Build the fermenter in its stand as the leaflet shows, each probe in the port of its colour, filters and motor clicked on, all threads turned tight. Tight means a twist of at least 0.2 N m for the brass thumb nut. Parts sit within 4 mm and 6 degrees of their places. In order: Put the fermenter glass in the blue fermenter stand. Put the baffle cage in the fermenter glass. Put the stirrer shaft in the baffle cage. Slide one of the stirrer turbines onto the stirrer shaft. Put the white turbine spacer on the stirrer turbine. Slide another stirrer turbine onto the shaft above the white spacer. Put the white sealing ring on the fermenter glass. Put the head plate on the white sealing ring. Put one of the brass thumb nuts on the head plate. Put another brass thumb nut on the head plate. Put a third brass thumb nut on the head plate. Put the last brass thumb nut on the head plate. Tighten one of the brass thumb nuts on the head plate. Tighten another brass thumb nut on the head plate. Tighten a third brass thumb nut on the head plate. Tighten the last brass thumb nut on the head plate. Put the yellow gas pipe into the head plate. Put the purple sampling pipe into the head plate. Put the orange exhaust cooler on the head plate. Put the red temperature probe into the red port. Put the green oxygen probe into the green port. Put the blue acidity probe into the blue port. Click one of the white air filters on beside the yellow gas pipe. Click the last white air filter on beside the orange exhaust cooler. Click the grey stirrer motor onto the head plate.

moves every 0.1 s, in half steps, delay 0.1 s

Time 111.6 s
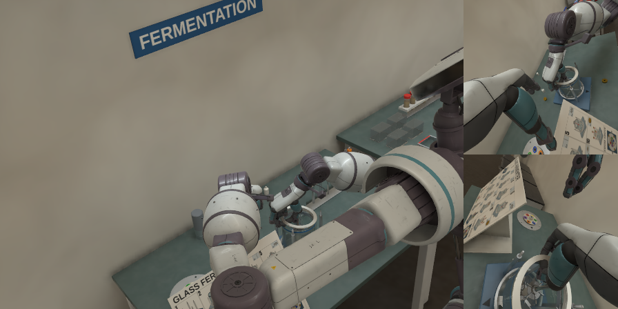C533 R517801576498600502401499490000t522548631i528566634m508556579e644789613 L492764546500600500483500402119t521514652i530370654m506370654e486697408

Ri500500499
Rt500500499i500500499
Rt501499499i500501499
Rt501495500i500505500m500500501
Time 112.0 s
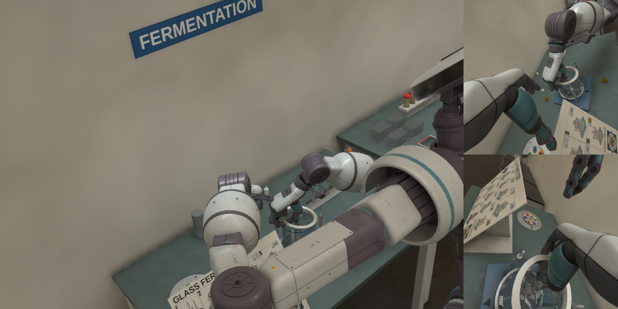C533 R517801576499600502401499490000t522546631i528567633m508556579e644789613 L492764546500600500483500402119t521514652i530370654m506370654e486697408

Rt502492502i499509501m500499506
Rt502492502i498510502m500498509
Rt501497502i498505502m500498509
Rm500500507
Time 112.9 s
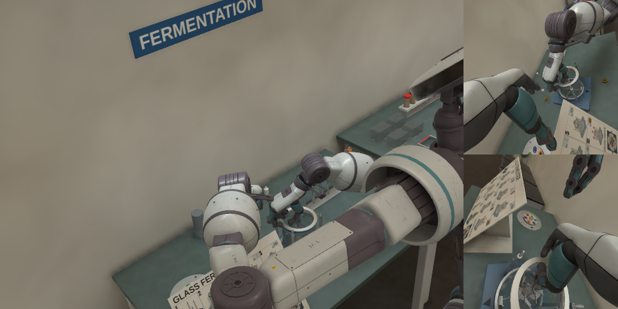C533 R517801576499600502401499490006t524539633i526577635m508554593e643789613 L491764546500600500483500402119t521514652i530370654m506370654e486697408

R490500500
R488500499
R491500498
hold
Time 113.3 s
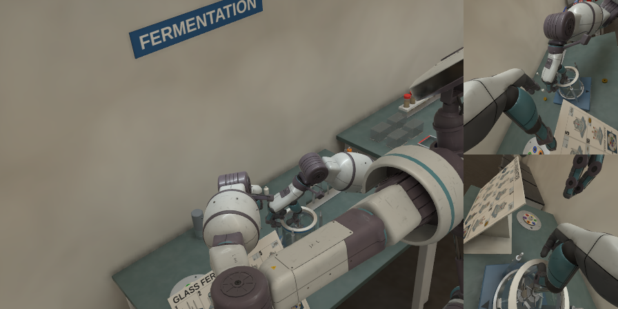C533 R515801576499600502400499490006t524539633i526577635m508554593e642788613 L491764546500600500483500402119t521514652i530370654m506370654e486697408

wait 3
Li501500500
Li502500500m502500500
Li503500500m503500500
hold
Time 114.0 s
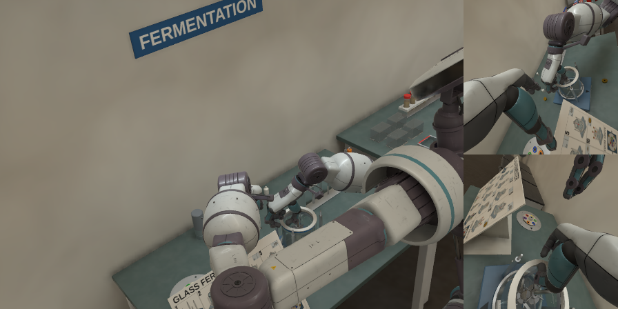C533 R515801576499600502401499490006t524539633i526577635m508554593e642788613 L491764546500600500483500402119t522514652i532371654m508370654e486697408

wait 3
Li501500500
R500488500 Lt500497501i501506501m500503500
R500468500 Lt500494501i500510501m500507500
R506440505 Lt500491501i500511500m500510500
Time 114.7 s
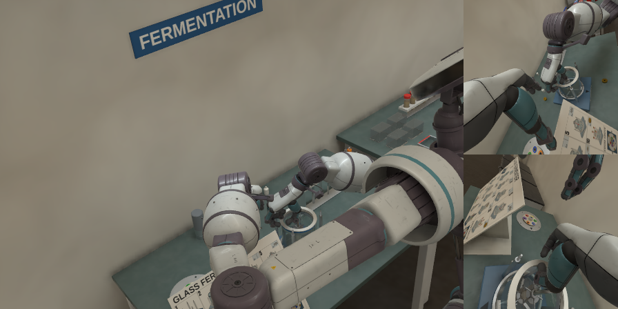C533 R515798576498600502400499490006t524539633i526577635m508554593e641788613 L492764546500600500483500402115t522511653i534377655m509373654e486697408

R520420513 Lt500490501i500510500m500511500
R542420530498502499500 L502500504t500490500i500510500m500511500
R569440548498504499500 L505500514500502500500t500489500i500510500m500511500
R588466560 L509500524500504500500t500490500i500511500m500510500
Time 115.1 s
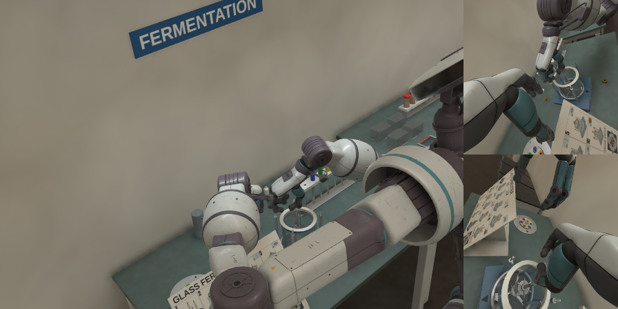C533 R522783581498600502400498491006t524539633i526577635m508554593e643783620 L492764547500600500482500402087t522497653i533391655m509388654e486698409

R596482566498504499500 L513498535500506500500t500490500i500510500m500510500
R597486567 L516498545500508500500t500489500i500511500m500511500
R597488567498504499500 L516500555500510500500t500490500i500510500m500511500
R596488566 L518500559499512502500t500491500i500505500m500510500
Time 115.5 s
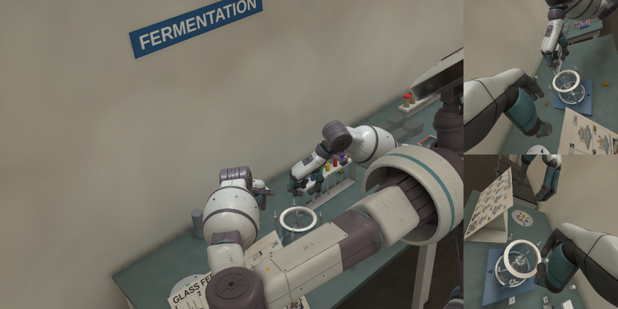C533 R542780594498600501400498494006t524539633i526577635m508554593e664781626 L495764555500600500477500403061t522484653i533404655m509401655e481707417

R597488567500504497500 L520500563499512502500t500492500i500503500m500505500
R597486567 L521500564500512500500t500498500m501503500
R597488567500504497500 L521500564500512500500t500497500
R596488566 L521500561500512500500t500493499i500505499m500505499
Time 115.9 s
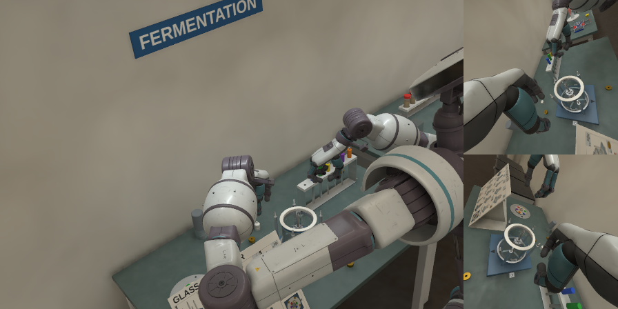C533 R562777608499600501400499496006t524539633i526577635m508554593e688774630 L499764568500600500468500405051t522478654i533407655m509407654e476719432

R596488566498504499500 L520500563500512500500t500499500i500501500m500501500
R596486566 L520500563500512500500t499500500
R596486566500504500500 L521502564500512500500e488530579
R596486566 L523500563500512500500i500499500m500499500
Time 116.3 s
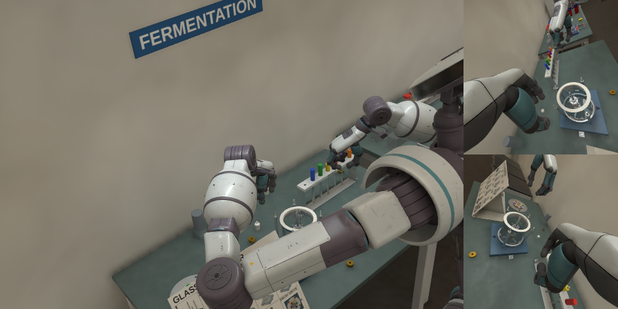C533 R581774621499600501400499498006t524539633i526577635m508554593e713763630 L503764581500600500460500408047t521476653i533408655m509408654e473728448

R596486566500504497500 L521498561502510501500
R597488564 L519502560500510500500
R596486566498504499500 L518500559500510500500
R596486566 L517500553499510502500
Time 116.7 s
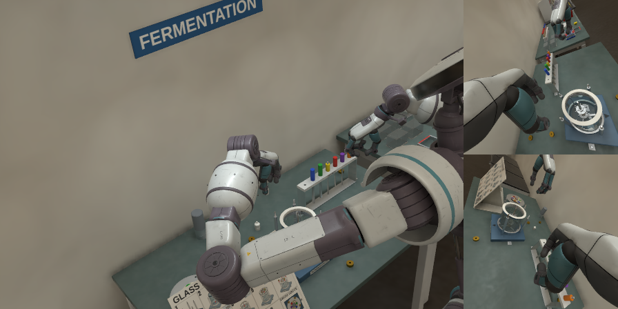C533 R601772635499600501400499501006t524539633i526577635m508554593e736746626 L507764594501600500453500412047t521476653i534408655m509408654e472733464

R596488566500504500500 L516500548502510501500
R581490555 L512498534
R552492535 L507500518500504500500
R530494520498502499500 L501500508
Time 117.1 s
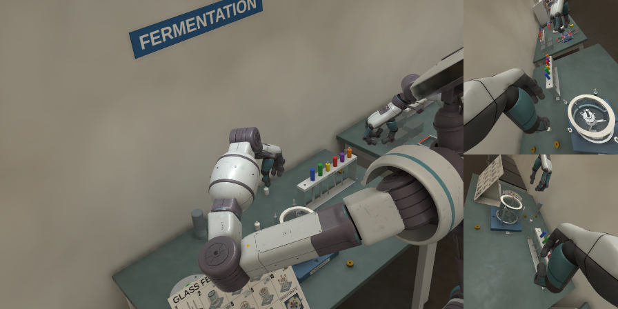C533 R618769646499600501400499503006t524539633i526577635m508554593e753725621 L510764601500600500449500414047t521476653i534408655m509408654e472735473

R522496514 L500502507
R521498516 L500500507
R523498515 L502498507
R525498517 L504498505500502500500
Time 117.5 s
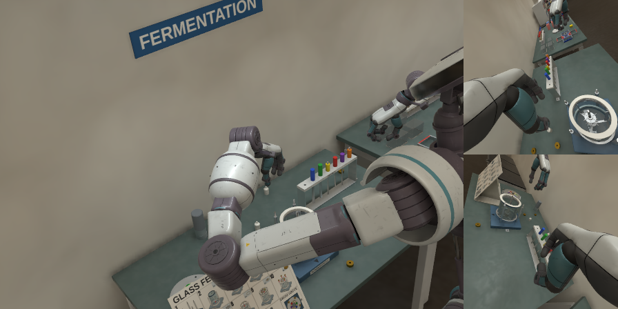C533 R622769649500600500400500503006t524539633i526577635m508554593e757715620 L510764603500600500449500414047t521476653i534408655m509408654e472735475

R523496515e516454492 L504500505
R524496518e514500485 L501502506
R541494529500502500500e520564465 L501502508
R561492542e519594452 L503498510500502500500
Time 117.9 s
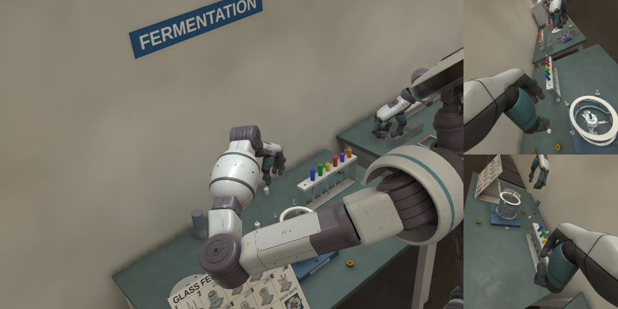C533 R628768653499600500400499504006t524539633i526577635m508554593e760715616 L510764604500600500448500415047t521476653i534408655m509408654e472736476

R578492550500504500500 L505498506
R587488557
R587488557500504497500
R577488554
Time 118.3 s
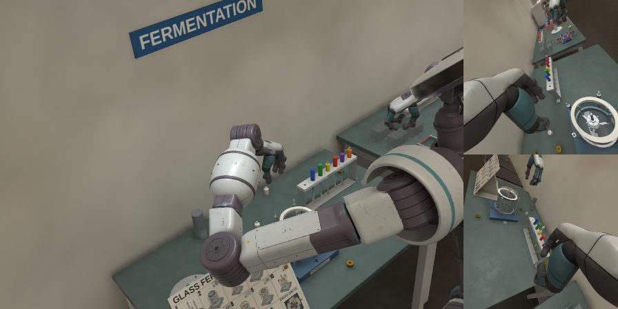C533 R645766664498600500400498506006t524539633i526577635m508554593e763733605 L511764605500600500447500415047t521476653i534408655m509408654e472736477

R560490543
R541494532500502497500
R524496518
R510500507
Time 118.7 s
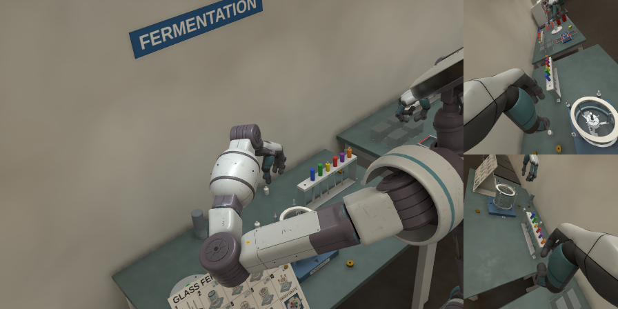C533 R654764671499600499400499507006t524539633i526577635m508554593e764736603 L511764605500600500447500415047t521476653i534408655m509408654e472736477

R502500501
R500500500
hold
hold
B500503500
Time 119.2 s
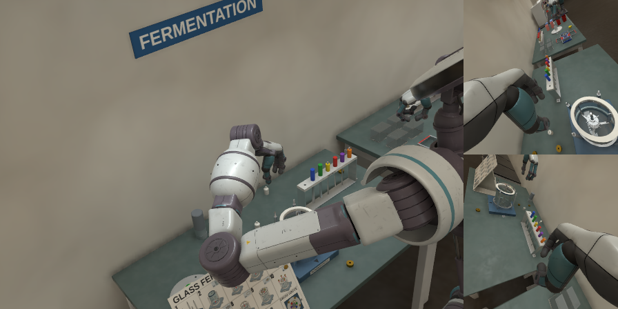C533 R655764671500600500400500508006t524539633i526577635m508554593e764736603 L511764605500600500447500415047t521476653i534408655m509408654e472736477

B500506500
B500510500
B500513500
B500517500
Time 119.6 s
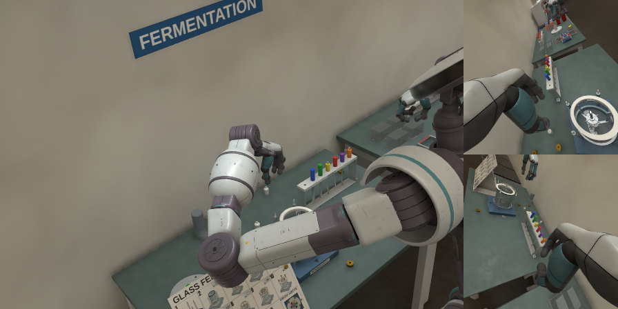C533 R653764670500600499400500508006t524539633i526577635m508554593e761736601 L509764603500600500447500415047t521476653i534408655m509408654e469736475

B500520500
B500523500
B500526500
B500528500
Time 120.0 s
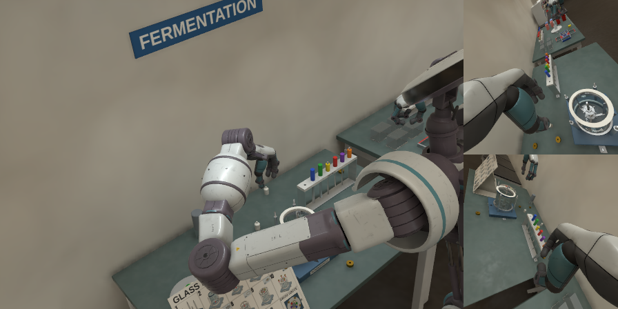C533 R646764664500600499400500508006t524539633i526577635m508554593e754736595 L502764598500600500447500415047t521476653i534408655m509408654e462736469

B500531500
B500533500
B500535500
B500537500
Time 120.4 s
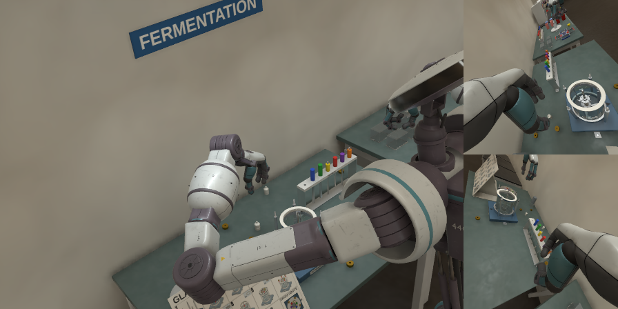C533 R636764656500600500400500508006t524539633i526577635m508554593e743736587 L492764590500600500447500415047t521476653i534408655m509408654e452736461

B500539500
B500540500
B500541500
B500541500
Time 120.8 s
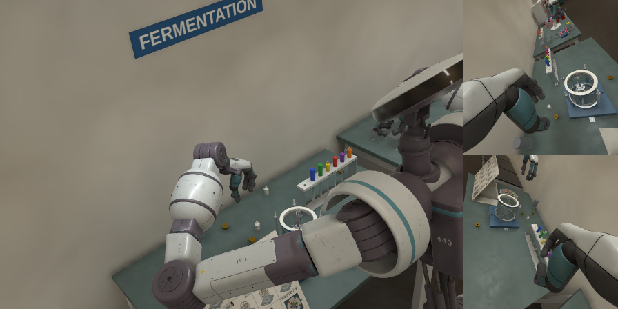C533 R623764647500600500400500508006t524539633i526577635m508554593e730736577 L479764580500600500447500415047t521476653i534408655m509408654e439736451

B500542500
B500541500
B499541500
B499541500
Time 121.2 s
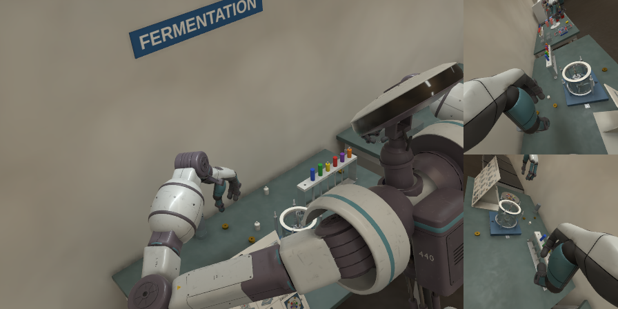C533 R610764636500600500400500508006t524539633i526577635m508554593e717736566 L466764570500600500447500415047t521476653i534408655m509408654e425736441

B500540500
B500539500
B500537500
B500535500
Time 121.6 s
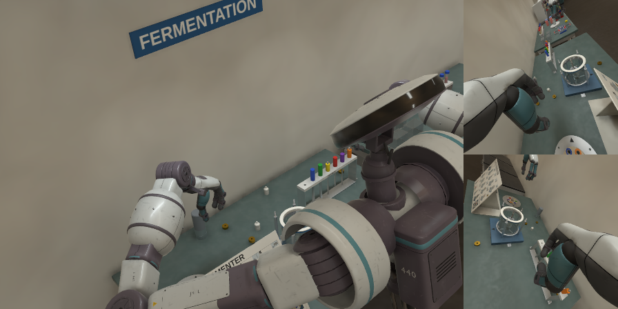C533 R597764626500600500400500507006t524539633i526577635m508554593e704736556 L453764559500600500447500415047t521476653i534408655m509408654e413736431

B500533500
B500531500
B500529500
B500526500
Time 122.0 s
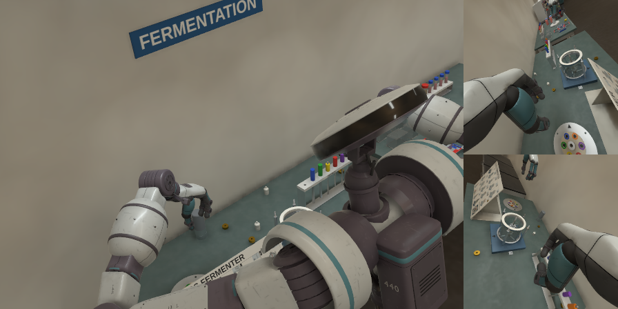C533 R586764618500600500400500508006t524539633i526577635m508554593e694736549 L442764551500600500447500415047t521476653i534408655m509408654e402736423

B500523500
B500520500
B500516500
B500513500
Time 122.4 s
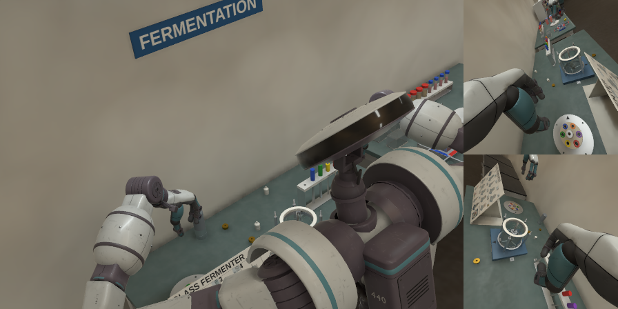C533 R579764612500600500400500508006t524539633i526577635m508554593e687736543 L435764546500600500447500415047t521476653i534408655m509408654e396736418

B500510500
B500507500
hold
hold
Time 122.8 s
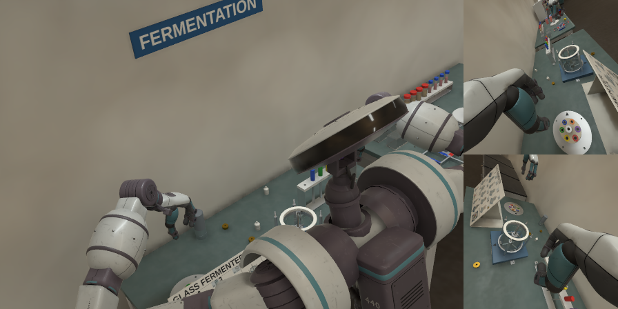C533 R576764610500600500400500508006t524539633i526577635m508554593e685736542 L432764543500600500447500415047t521476653i534408655m509408654e393736416

hold
hold
Le492480497
Le488458493
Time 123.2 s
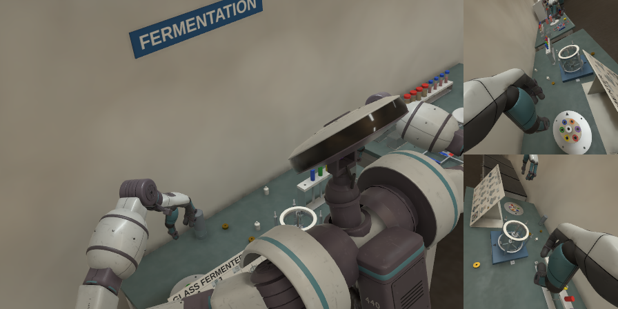C533 R576764610500600500400500508006t524539633i526577635m508554593e685736542 L433764544500600500447500415047t521476653i534408655m509408654e393735416

Le484446491
Le486446492
Le488450493
Le488450493
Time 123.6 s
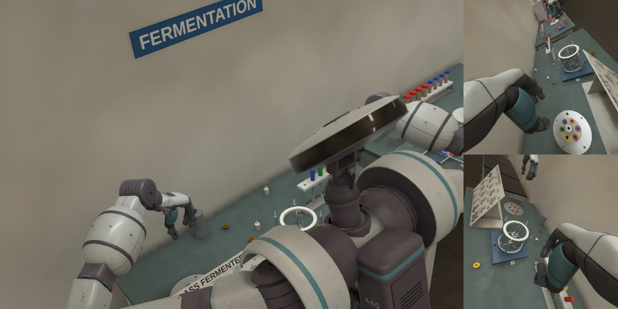C533 R576764610500600500400500508006t524539633i526577635m508554593e685736542 L432764543500600499447499415047t521476653i534408655m509408654e390724414

L502498501e488448496
Le490450497
Le492450497
Le494452498
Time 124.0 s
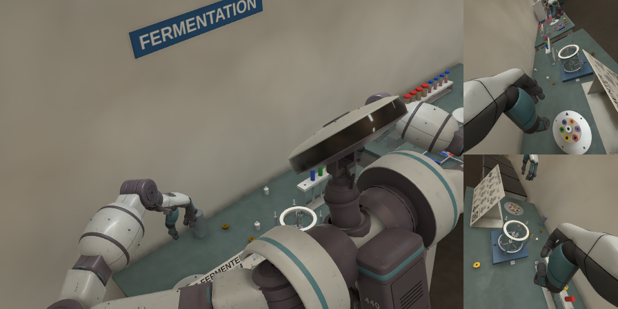C533 R576764610500600500400500508006t524539633i526577635m508554593e685736542 L432764544500600500447500415047t521476653i534408655m509408654e388714414

Le496452499
Le494452501
Le496450502
Le498454503
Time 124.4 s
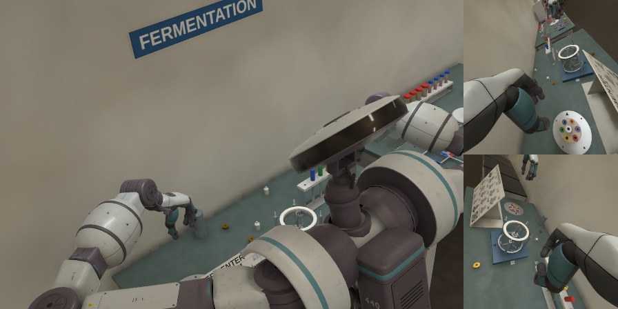C533 R576764610500600500400500508006t524539633i526577635m508554593e685736542 L432764544500600500447500415047t521476653i534408655m509408654e387704414

Le499452502
Le499452504
L502502501e501452506
Le502452507
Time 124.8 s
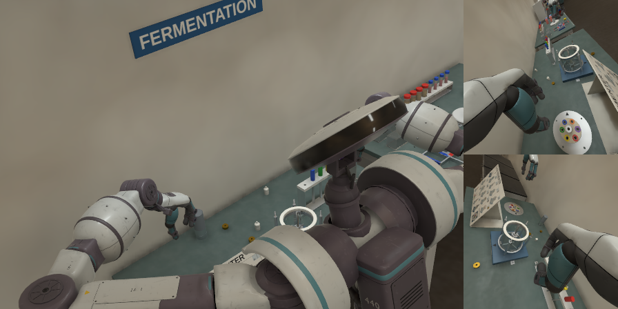C533 R576764610500600500400500508006t524539633i526577635m508554593e685736542 L432764543500600499447500415047t521476653i534408655m509408654e387694415

hold
hold
hold
L498498499
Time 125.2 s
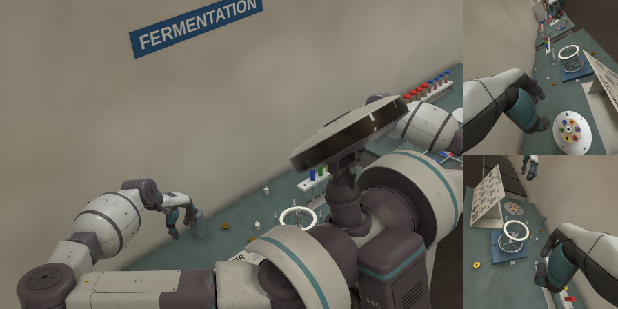C533 R576764610500600500400500508006t524539633i526577635m508554593e685736542 L433764544500600500447500415047t521476653i534408655m509408654e387690415

hold
hold
L497518500e499502502
L494542501e499510504
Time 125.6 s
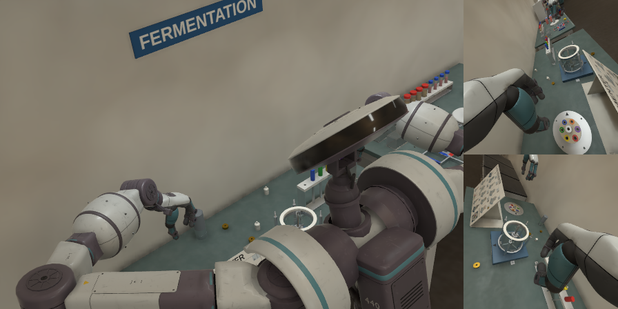C533 R576764610500600500400500508006t524539633i526577635m508554593e685736542 L432764543500600500447500415047t521476653i534408655m509408654e387690415

L493572500501500498500e500526507
L492590501e500536507
L494608498e500544513
L498612499e499546517
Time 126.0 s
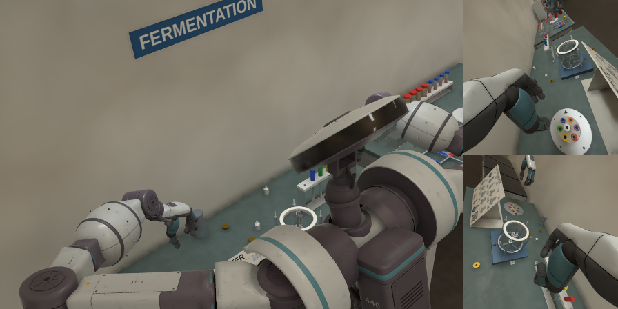C533 R576764610500600500400500508006t524539633i526577635m508554593e685736542 L431780543501600500447500415047t521476653i534408655m509408654e387697417

L500608500e503544520
L502610501e503548522
L500606503e506546522
L501610498e505550524
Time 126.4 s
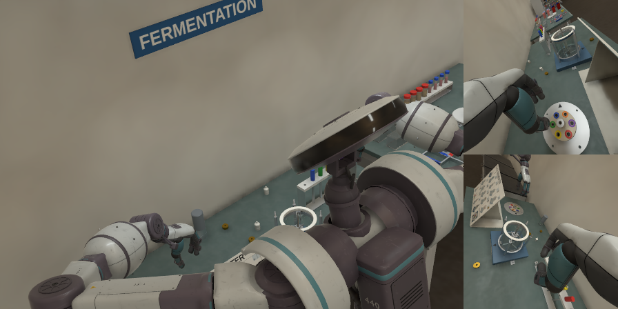C533 R576764610500600500400500508006t524539633i526577635m508554593e685736542 L431802544501600500447500415047t521476653i534408655m509408654e388707422

L500592500e505542519
L498578499
L499552502
L501536498
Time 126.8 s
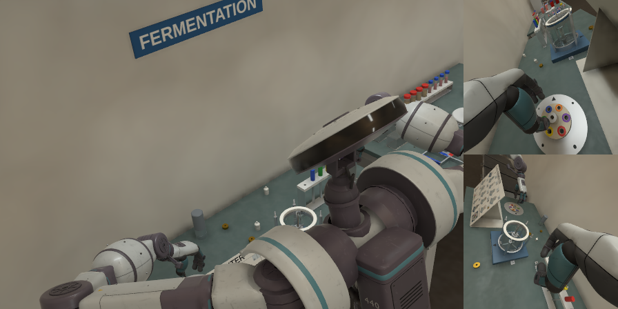C533 R576764610500600500400500507006t524539633i526577635m508554593e685736542 L431820544501600500447500415047t521476653i534408655m509408654e389715425

L501518498
L500506500
hold
hold
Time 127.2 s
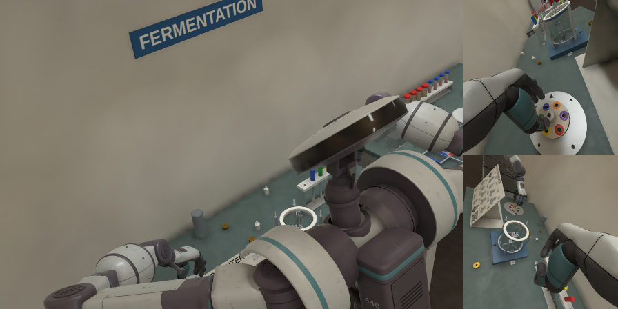C533 R576764610500600500400500508006t524539633i526577635m508554593e685736542 L431824543501600500447501415047t521476653i534408655m509408654e389716426

L498512499
L495526496499500502500
L495540496
L497542498e504516511
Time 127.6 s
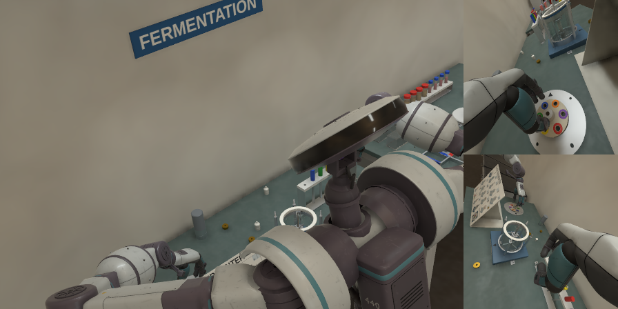C533 R576764610500600500400500508006t524539633i526577635m508554593e685736542 L430828543500600500447500415047t521476653i534408655m509408654e390718427

L498542499e504516511
L499536502t500498500i500502500m500502500
L500532500t500494500i500505500m500505500
L501524498t500491500i500508500m500508500
